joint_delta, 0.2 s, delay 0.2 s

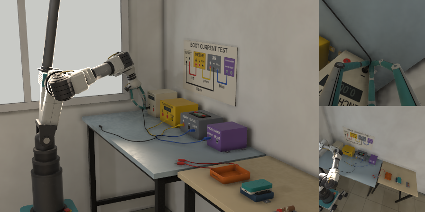R joints 115 -18 -110 70 91 -71 -3, 661 288 50, 36 2 -93, -5 100 0, 1, tips 0 -14 199, 5 -1 200, -1 0 200. Torso joints 218. Base. Camera -313 -2323 695, 37 90 -22, 92 -38 0

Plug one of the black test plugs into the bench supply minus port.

R501501492494497510494531t500520493i468486484m527485485 B500500500
